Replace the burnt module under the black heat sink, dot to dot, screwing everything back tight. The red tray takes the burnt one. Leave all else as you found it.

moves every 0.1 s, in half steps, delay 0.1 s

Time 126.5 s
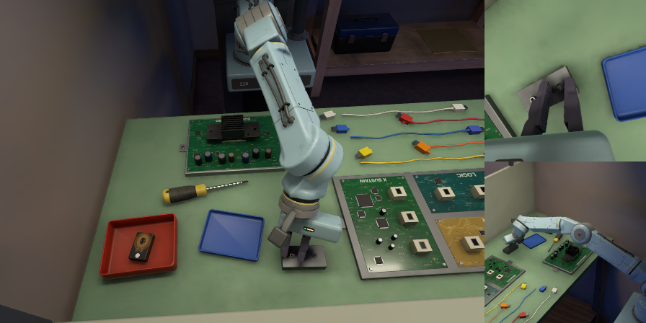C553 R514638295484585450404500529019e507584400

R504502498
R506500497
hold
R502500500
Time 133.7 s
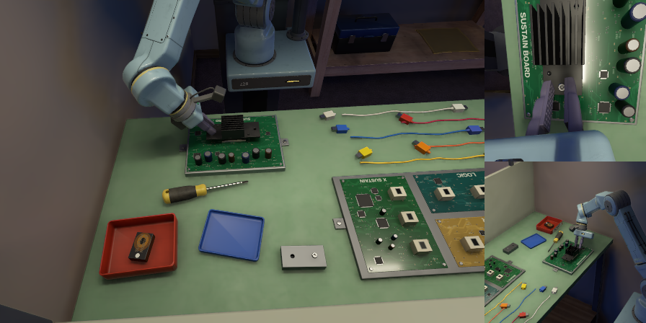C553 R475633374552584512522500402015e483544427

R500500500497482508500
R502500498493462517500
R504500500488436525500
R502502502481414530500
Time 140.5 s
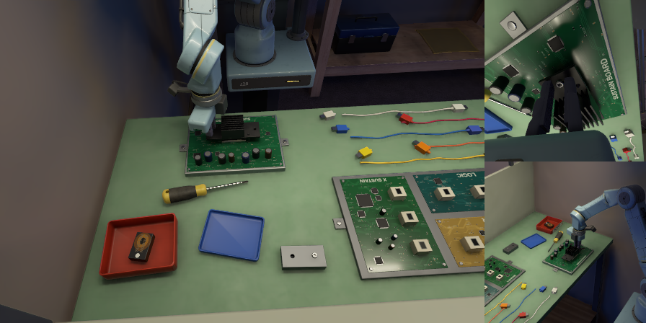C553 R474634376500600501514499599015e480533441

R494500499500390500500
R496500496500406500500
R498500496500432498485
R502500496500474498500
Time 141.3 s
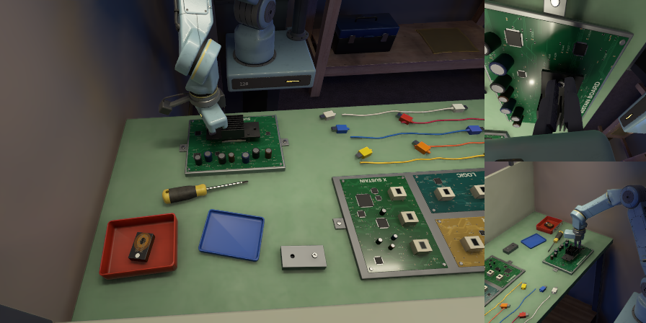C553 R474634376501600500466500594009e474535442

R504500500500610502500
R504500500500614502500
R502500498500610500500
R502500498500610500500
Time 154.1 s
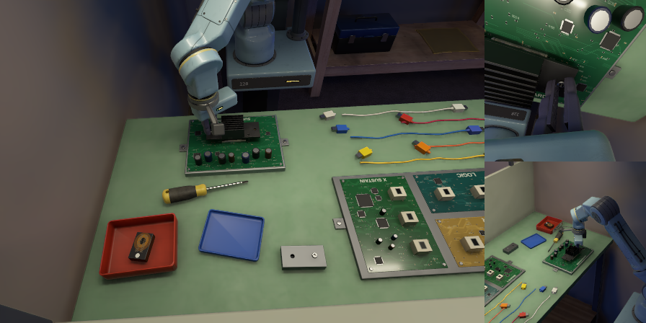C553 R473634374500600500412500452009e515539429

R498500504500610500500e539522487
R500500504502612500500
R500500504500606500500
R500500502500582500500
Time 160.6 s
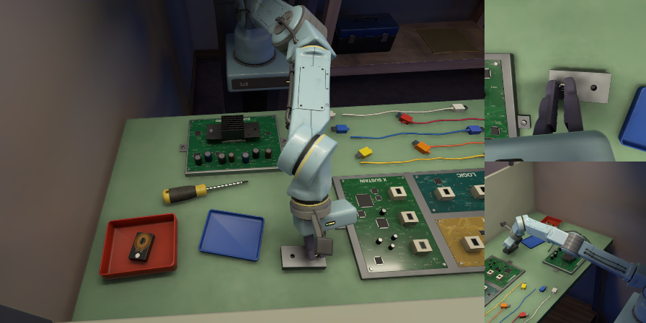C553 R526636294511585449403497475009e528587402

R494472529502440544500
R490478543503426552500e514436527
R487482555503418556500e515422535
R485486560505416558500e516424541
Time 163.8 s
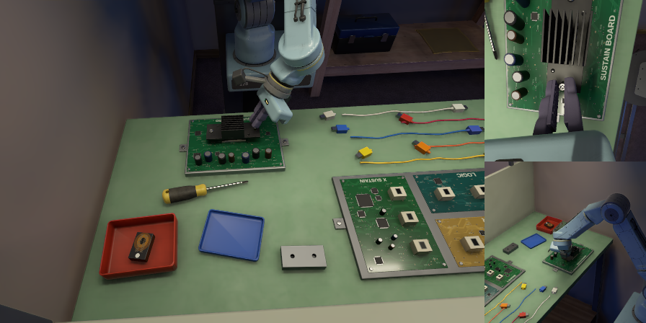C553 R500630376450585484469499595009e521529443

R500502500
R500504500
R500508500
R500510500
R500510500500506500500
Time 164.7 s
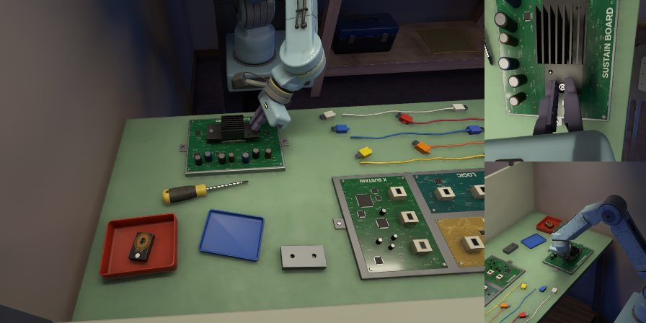C553 R500632376448585490480500598009e523531440

R502504504500564500500
R502504502502566500500
R504504502500568500500
R504504502500568500500
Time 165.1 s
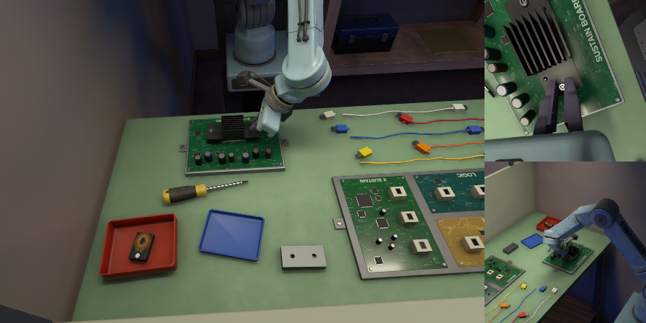C553 R501633377449585514526499597009e525537433

R504504502500570500500
R504506500500568500500
R504506500500566500500
R504504500500554500500
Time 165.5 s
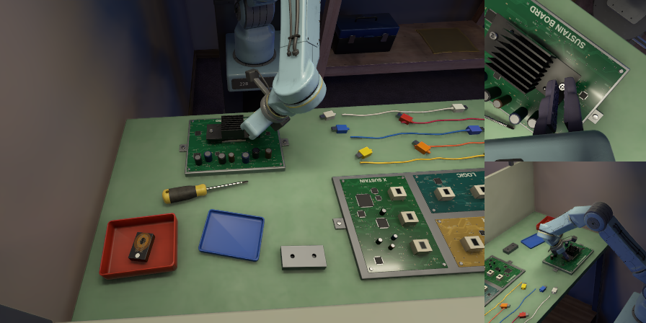C553 R502633377463585538570499571009e524544426

R502504500500538500500
R502504500500518500500
R500504500500506500500
hold
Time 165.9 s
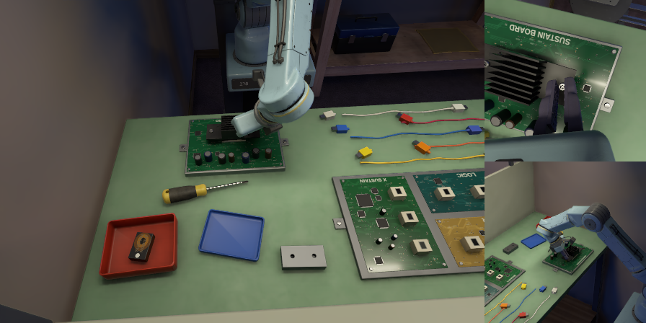C553 R502633377475585547588500547009e522546423

hold
hold
R500504500500498500510
R500502500500498500506
hold
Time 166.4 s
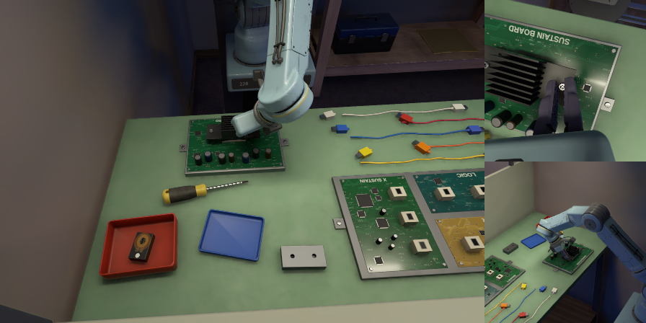C553 R502633377476585548589499546010e522547423

hold
R500500500498498500500
R500500502496490496500
R502500504489478493500
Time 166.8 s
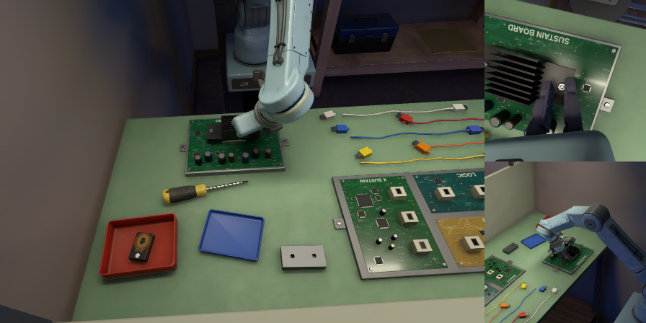C553 R502633377475585547588500547015e522546423

R500500502483462489500
R500500500478450484500
R498500500480444478500
R498500500482444477500
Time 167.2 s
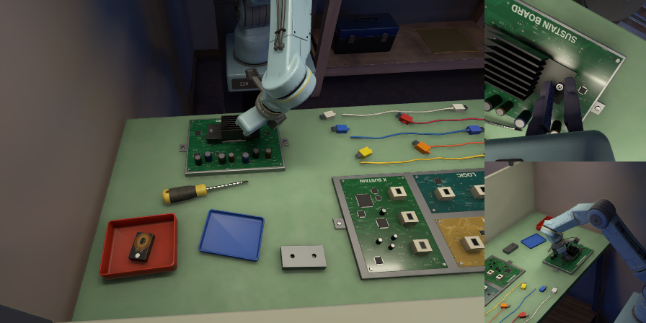C553 R503634377473591530572499569015e520539429

R498502498482444476500
R498500498486444473500
R496500500489446471500
R498500500492448473500
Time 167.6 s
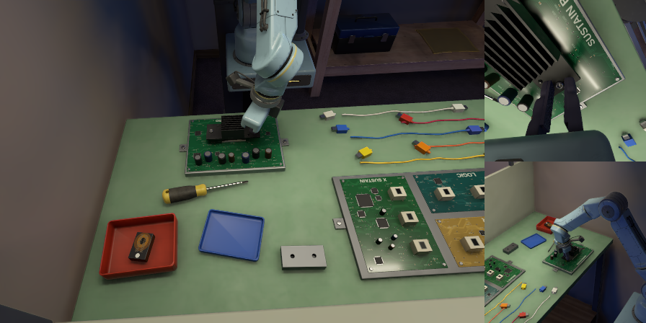C553 R502634377483598508537499593015e511532437

R500500498494458476500
R500500496499474484485
R499500494499504490500
R502500496500538496500
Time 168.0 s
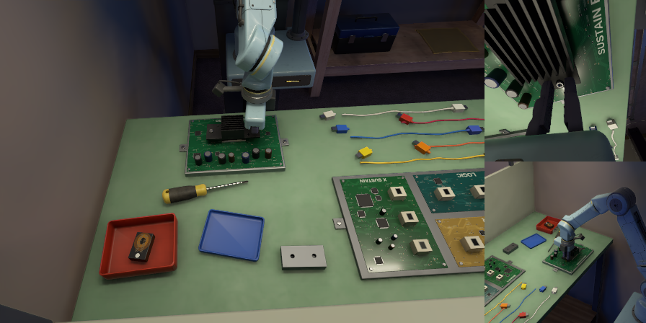C553 R502634377498600501507499600014e502530440

R504500498500574500500e530500499
R504500498500598500500
R504500498500608500500
R504500496500612500500
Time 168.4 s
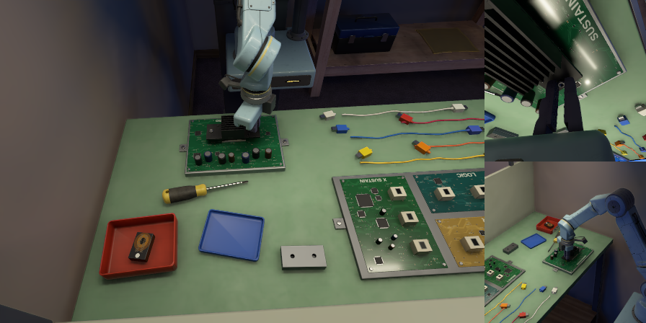C553 R502634377500600500552500585009e506530440

R502500496500610500500
R502500496500610500500
R500500496500608500500
R500500496500610500500
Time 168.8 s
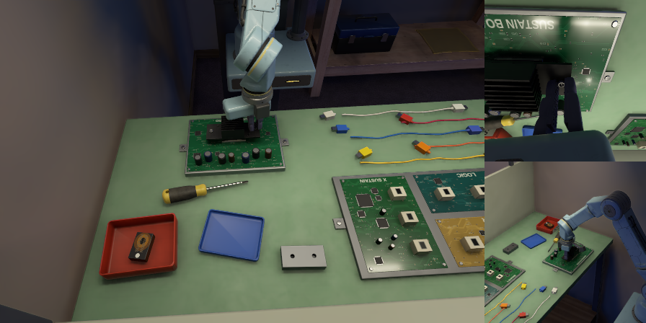C553 R503634376500600500598500518009e513531439

R500500496502608500500e545512492
R498500496502606500500
R498500496500608502500
R498500496500608502500
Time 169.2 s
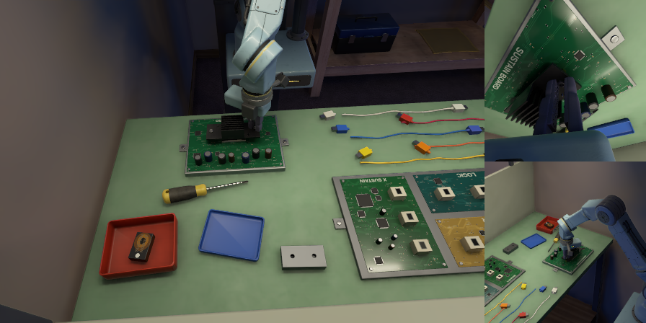C553 R503634375500600500580500440009e522533438

R496500498500610500500
R496500498500608500500
R496500500500610500500
R496500500500608498500
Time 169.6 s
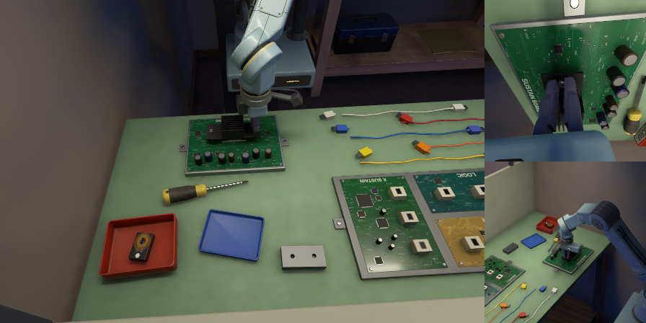C553 R502634374499600500509500400009e531536436

R496500500500610498500
R496500502500608500500
R498500502500610500500e555536489
R498500502500608500500
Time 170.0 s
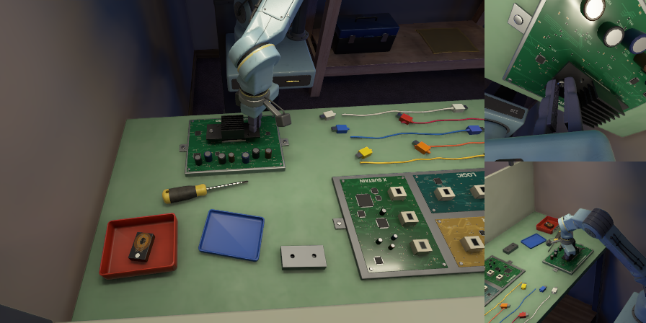C553 R501634375499600500433500426009e541542435

R498500504500608500500
R500500504500610500500
R500500504500610500500
R500500504500602500500
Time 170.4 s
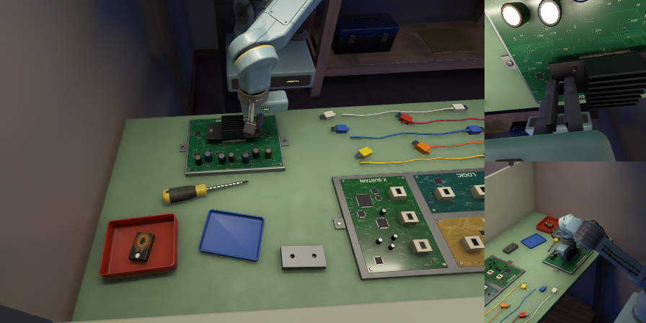C553 R500634376499600501400499500009e552551432

R502500502500586500500
R502500502500560500500
R502500500500528500500
R500500500500508500500
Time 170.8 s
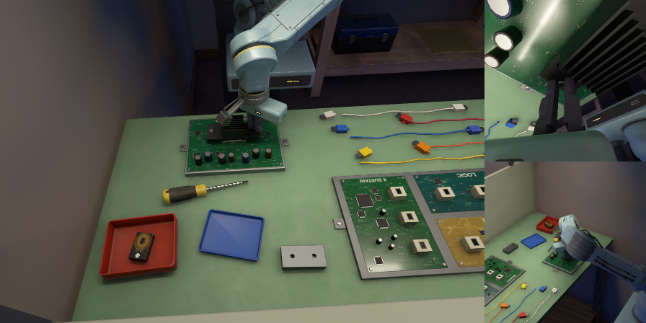C553 R501634376500600501419499558009e559559430

hold
hold
R498500500500478500510
R494500501500450500506
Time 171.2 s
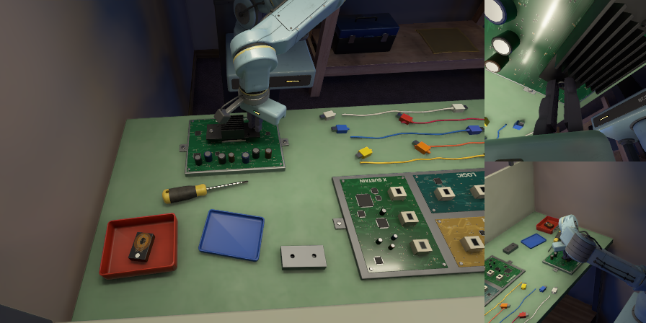C553 R501634376499600500421499562009e560560430

R494500497500418500500
R495500494500394500500
R499500494500382500500
R501498494500384500500
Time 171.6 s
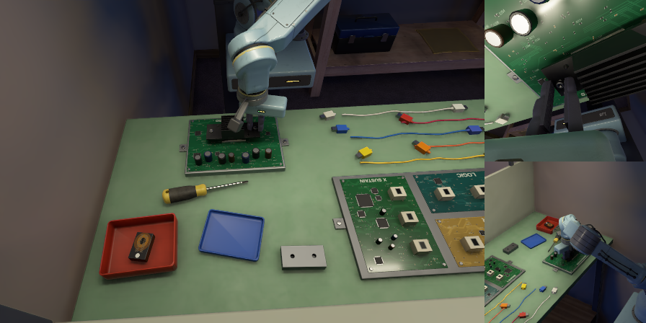C553 R500634376499600501401499510015e553552431

R503498492500386500500
R503500494500382500500
R504500496500384500500
R506498495500384500500
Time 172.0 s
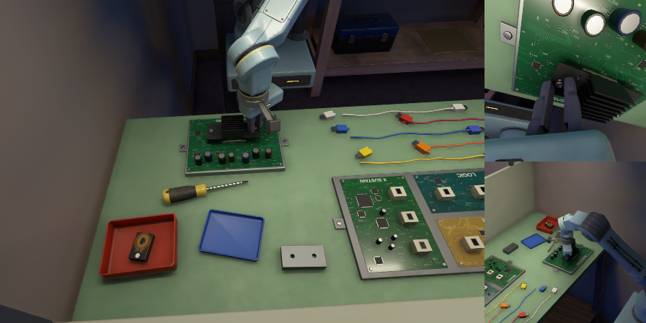C553 R500634374499600500429500429015e541542434

R508500497500384500500
R508500499500384500500
R506500501500384500500
R506500503502384500500
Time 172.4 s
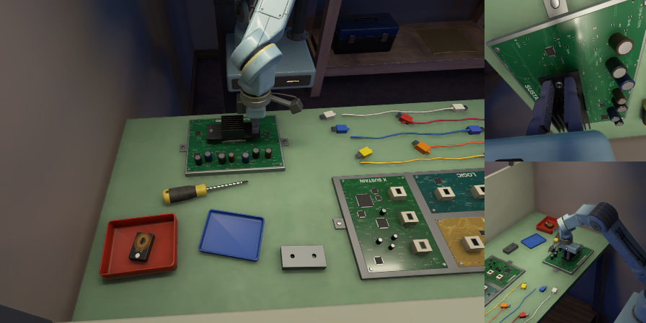C553 R502634374499600500510500400015e530536436

R507500505502382500500e464486507
R507500505500384500500
R505500508500384500500
R503498506500386500500
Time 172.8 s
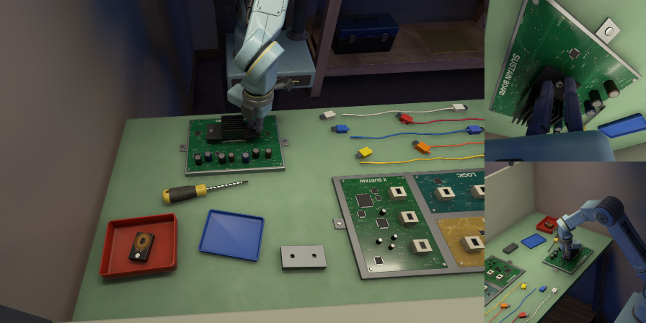C553 R503634375500600501583501445015e522533438

R501500506500384500500
R499500508500384500500
R497500508500386500500
R497500506500382500500
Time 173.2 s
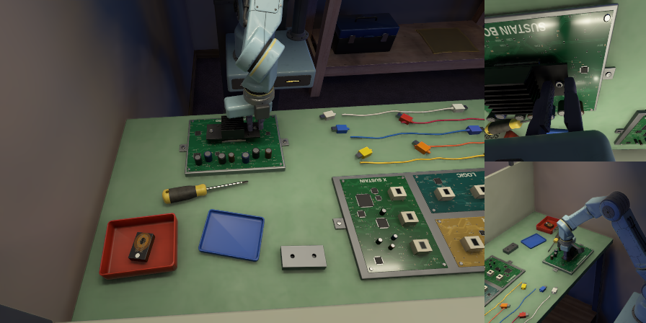C553 R504634376500600501596500528015e513531439

R494500505500382500500
R492500505500384500500
R492500503500386498500
R492500501500382498500
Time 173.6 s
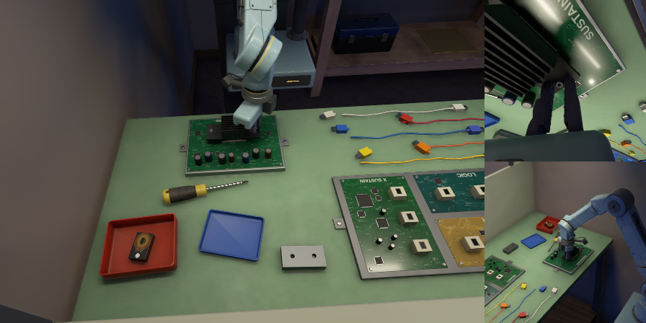C553 R503634377499600501539500592015e504530440

R492500499500386500500
R494500499500390500500
R498500496500412500500
R500500496500438500485
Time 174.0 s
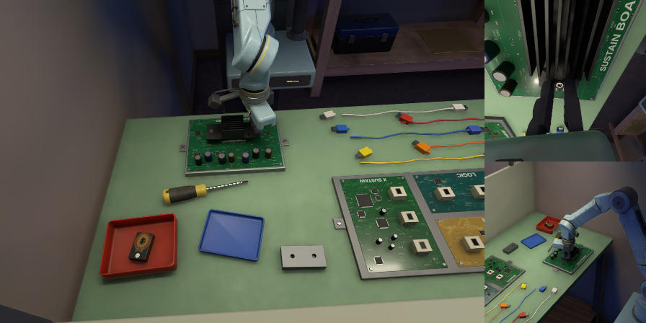C553 R501634377500600500456500590015e496531440

R502502496500486500500e504502498
R502502498500532498500
R504500500500574500500
R504500502500604500500
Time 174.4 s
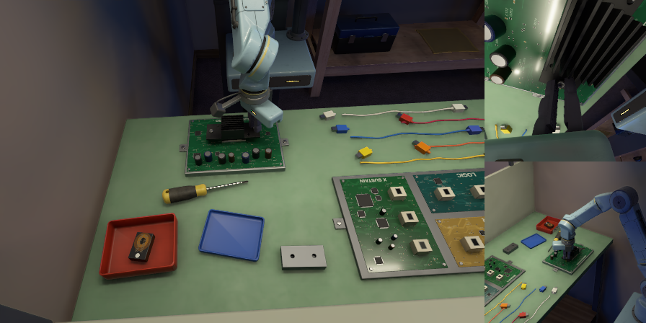C553 R501634377500600500442500582009e495531440

R504500500500616500500
R506500499500618500500
R504500498500618500500
R504500498500618500500
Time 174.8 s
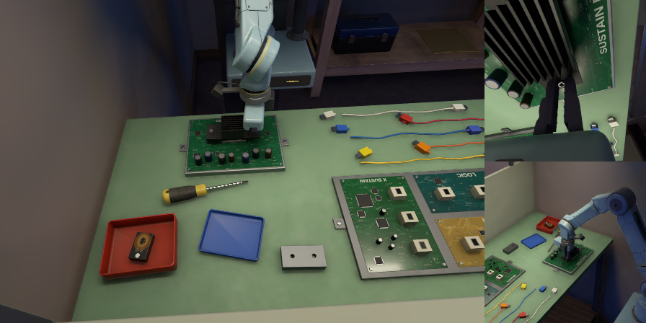C553 R502634377500600500520500598009e502530440

R504500496500618502500
R504500496500618502500
R502500496500616500500e546506494
R501500494500616500500
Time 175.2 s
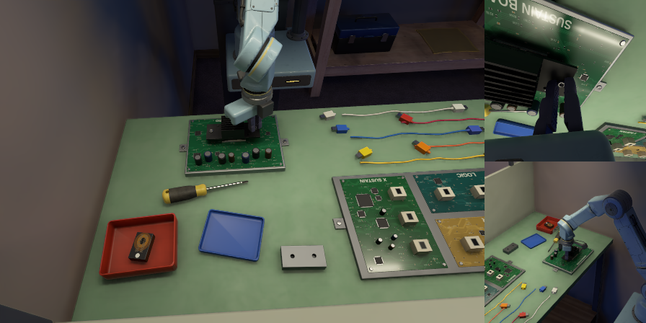C553 R503634376500600500589500545009e510531439

R499500494500618500500
R499500494500614500500
R498500496500614500500
R498500496500616500500
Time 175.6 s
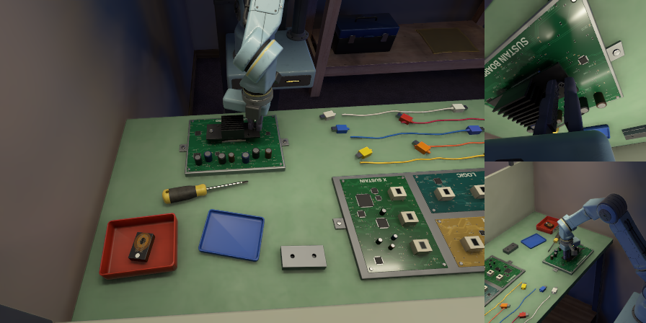C553 R503634375500600500592500460009e519532438

R496500496502616500500
R496500498502614500500
R496500498500618500500
R496500500500616500500e553524491
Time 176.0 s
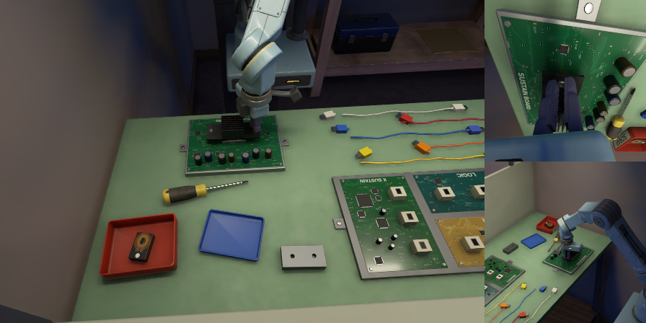C553 R502634374500600500528500404009e528535437

R496502500500616500500
R496502502500616500500
R496502502500614500500
R496502502500618500500
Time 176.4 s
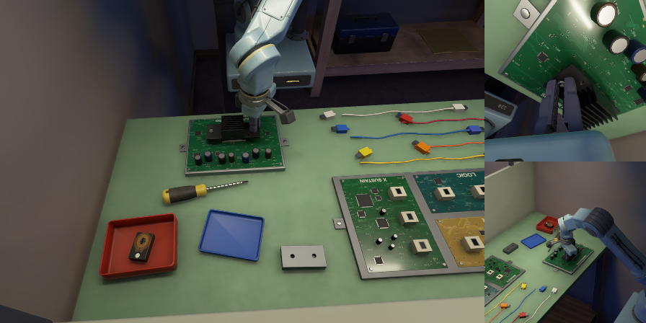C553 R501634375500600500444500417009e539541435

R498502504500616500500
R498502504500616500500
R500502504500618500500
R500502504500616500500
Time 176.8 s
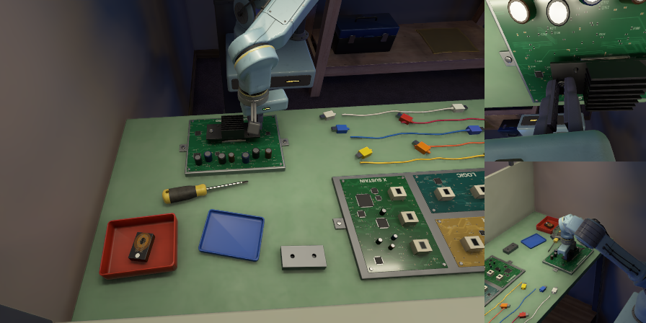C553 R501634375500600500400500491009e550549432

R502502502500592500500
R502502502500564502500
R502502500500536500500
R500502500
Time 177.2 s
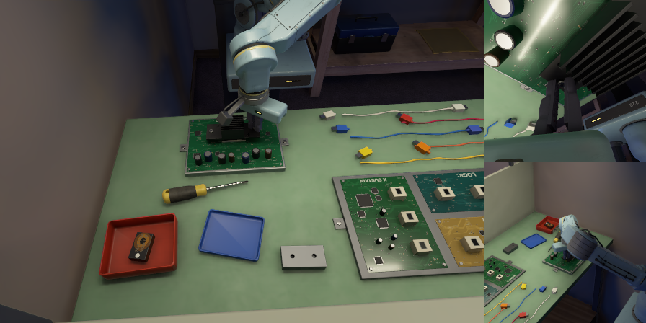C553 R501634376499600500418499558009e559559430

hold
hold
R498500500500476500510
R494500501500450500507
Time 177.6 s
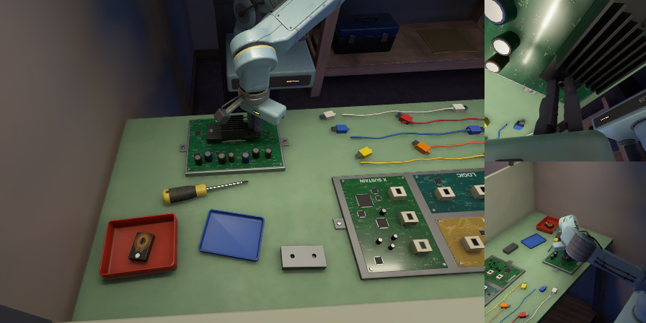C553 R501634376499600500422500562009e560560430

R494502499500420500500
R495500494500396500500
R499500492500384500500
R501500494500384500500
